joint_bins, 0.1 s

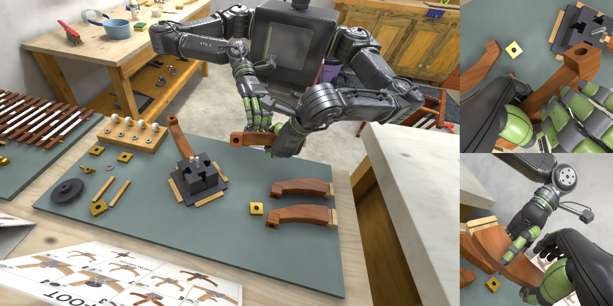R joints 85 36 -86 124 28 -54 62, 480 32 1008, 43 28 -86, 62 60 50, 60, tips 15 9 124, 21 84 125, 4 83 126, -12 84 122, -28 87 109. L joints 83 28 -73 76 102 -99 72, 468 76 967, -73 -42 -54, -56 -10 83, 27, tips 18 -27 124, 21 -69 126, 4 -67 125, -12 -66 121, -27 -64 109. Torso joints 374. Base. Camera 965 128 1385, -66 -23 -72, -40 91 7

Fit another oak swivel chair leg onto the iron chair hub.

136 137 130 130 143 130 121 160 128 128 128 128 128 128 128 128 128 128 128 128 128 128 128 126 127 128 123 125 130 117 31 128 128 128 128 128 128 128 128 128 128 128 128 128 128 128 128 128 128 128
